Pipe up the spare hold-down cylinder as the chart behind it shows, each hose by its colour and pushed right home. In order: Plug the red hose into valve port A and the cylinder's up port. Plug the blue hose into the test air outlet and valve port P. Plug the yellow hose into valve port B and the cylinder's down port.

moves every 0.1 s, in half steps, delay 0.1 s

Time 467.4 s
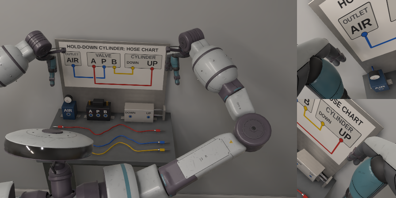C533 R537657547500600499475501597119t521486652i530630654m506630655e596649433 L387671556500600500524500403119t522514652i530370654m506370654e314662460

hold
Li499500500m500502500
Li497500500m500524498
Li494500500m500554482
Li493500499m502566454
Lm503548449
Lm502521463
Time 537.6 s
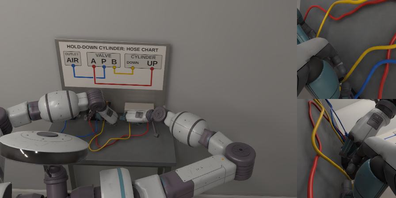C533 R484739556471574560406466497007t525539633i526578635m508554593e598694444 L449740557464571560411455499007t524461633i526422635m508446592e342692485

Rt499503500i500497500 Lt500497500i500503500
Rt500505500i501495500 Lt500496500i500505500
Lt500496500
Rt500503500i500495500 Lt500497500i501505500
Rt500502500i500495500 Lt500497500i501505500
Rt500503500i501495500 Lt500497500i501505500
Rt500503500i501495500 Lt500496500i500505500
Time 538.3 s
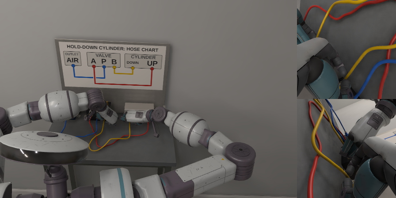C533 R484739556471574560406466497000t524544633i527570635m509554593e598694443 L449740557464571560411455499000t524456634i527429635m508446592e342692485

Rt500504500i501495500 Lt500496499i500505500
Rt499505500i500495500 Lt500495499i500505499
Rt500505497i501495497m500500499 Lt500499499i500501499
Rt502517491i503484490m500500497 Lt501488493i502511493m500500498
Rt504527483i506475482m500499496 Lt503478486i504521486m500500496
Rt504529481i506473480m500500496 Lt505471480i506527480
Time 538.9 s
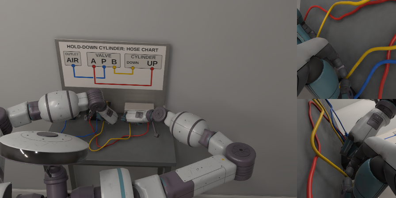C533 R484739556471574560406466497000t525547633i528566635m509554591e598694444 L449740557464571560411455499000t524453633i528434635m508446591e342692485

Rm500500496 Lt505473482i506524482m500500496
R500498500m500500496 L500498500t504473482i505524482m500500496
R502500507m500500496 L500500506m500500496
R502500513t503526483i505476482m500500496 L498500509t504473482m500500496
R504500517t503522486i505479485m500500496 L498500511m500500496
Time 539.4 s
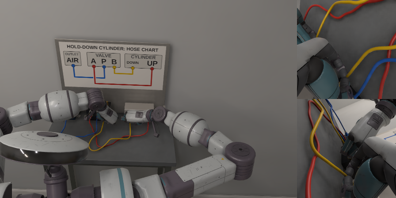C533 R484739556471574560406466497000t526549633i528565635m509554585e598694444 L448740558464571560411455499000t525452633i528435634m508446585e343692485

R503502521t503523486i505478485m500500496 L497502516m500500496
R505502525t503525484i505476483 L494504519
R505502531t503527483i506475482m500501498 L494504522m500499498
R505502534m500502498 L495504524m500499498
R504502535t503525484i505476483 L494504529m500498498
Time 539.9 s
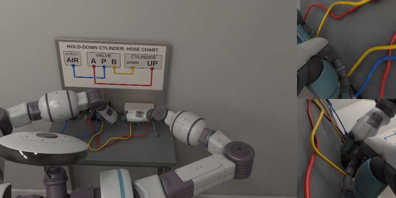C533 R485740558471574560406466496000t526549632i528565634m509555580e597693446 L448740558464571561411455500000t525451632i528435634m508445580e343693485

R505502536t502523486i505478485 L492506533i505524483
R505502534t502521488i504480488m500500501 L491506535
Rt501519490i503482490
R507502532t501516492i503484492m500499502
Rt500514493i502487493m500499503
Rt500511495i502489495m500499503
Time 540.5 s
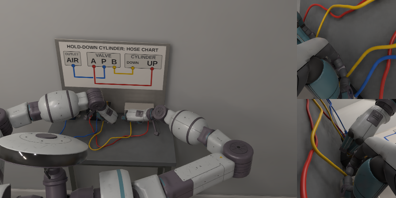C533 R484740559471574560406466496000t526548632i528565634m509555580e597693447 L448740559464571561411455500000t526451632i529435633m508444578e343693485

R505502525t499509496i501492496m500500503 L495502527t503476485i504521486m500501501
R502500510t499501499i500501499m500500503 L501498508t500490494i501507495m500501506e503488500
R502500501t498491501i498512501m500497506 L502496501t499507501i498490501m500501510e497484497
Rt498488501i498516501m500500508 L502498501t499513501i498484502m500499509e498492499
R502498504t499488502i498515502 Lt499515501i498483502m500500509e500500500
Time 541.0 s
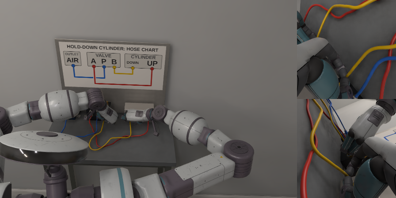C533 R484740559471574561406466497000t525543632i527572634m509553587e597693446 L448740558464571561411455499000t525454632i527430633m508445586e342691485

Rt500493501i499507501m500502505 Lt499510501m500501505
R506486490t500498500i500501500 L508486488t500503500i500497500m500501503
R514462472i500499500m500500501 L522458466i500501500
R521442452496504499500 L523438446497494495500t500499500
R522434435490512496500 L508432433495482485500
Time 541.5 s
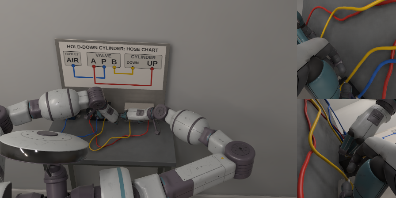C533 R486734555471575560406466497013t524535633i526582635m509555593e600694440 L451734554464571560410456499013t524465633i526418635m508446592e343688485

R518438433482520493500 L490440436491472477500e466480484
R509448447476526488500 L474452451488466471500
R507458458472530486500 L465462464485462468500
R507460464469534487500 L461464469485460466500
R507458464468536485500 L461460466485460466500
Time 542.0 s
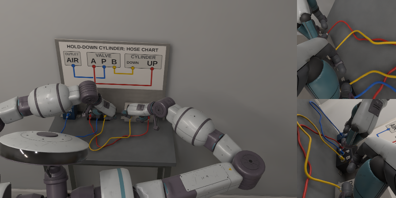C533 R491721540491587548406476524013t524535633i526581635m509554593e602693434 L447720539468585542406477475013t524465633i526419635m508446592e331687480

R507458464469536484500 L461460466485460466500
R508462467472534486500e485466532 L462464467488462468500e447506470
R505470473475528489500 L468470473490468472500e455504472
R506480478479520490500 L477478480491476479500e464504477
R502488489490512494500 L488488490495488490500
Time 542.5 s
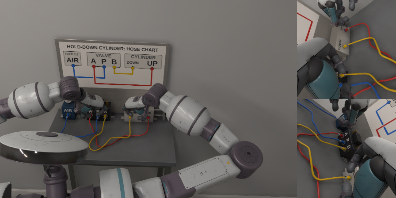C533 R495711530512596525416497555013t524535633i526581635m509554593e599685440 L438711530484596523416499446013t524465633i526419635m508446592e318689472

L497498497497496497500
R500500500498500499500 L502500501
hold
hold
hold
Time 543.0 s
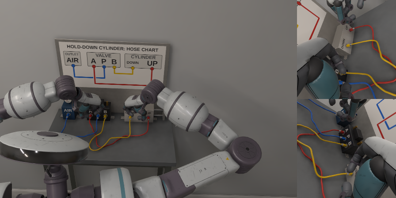C533 R495711529515597521418500558013t524535633i526581635m509554593e598684441 L437710529486597521418500443013t524465633i526419635m508446592e318689472

hold
hold
hold
hold
hold
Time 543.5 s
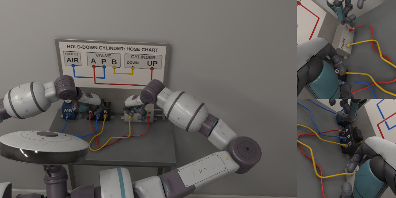C533 R495711529515597521418500558013t524535633i526581635m509554593e598684441 L437710529486597521418500443013t524465633i526419635m508446592e318689472

hold
hold
hold
hold
hold
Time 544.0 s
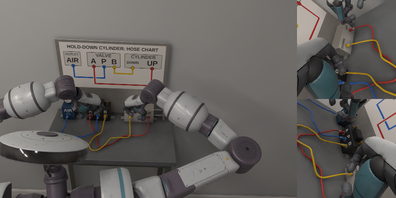C533 R495711529515597521418500558013t524535633i526581635m509554593e598684441 L437710529486597521418500443013t524465633i526419635m508446592e318689472

done
